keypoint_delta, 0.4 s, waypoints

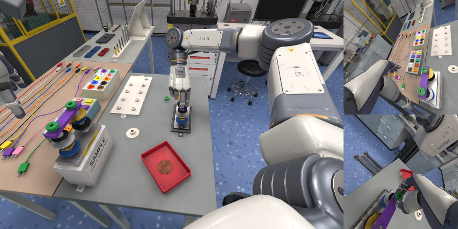R 45 401 482, 1 100 0, 7 0 -100, 18, tips 15 31 124, 24 63 125, 6 64 125, -10 42 56, -22 41 51. L -327 210 267, 0 100 0, 58 0 -81, 96, tips 15 12 123, 21 -106 124, 4 -106 125, -13 -107 122, -28 -104 102. Base. Head -36 45. Camera 538, 0 70 71, 100 0 0

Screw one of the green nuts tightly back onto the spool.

R501500500519500475479500522t501513496i499493498m500492498r500501499l501500500 L500500500 B500500500
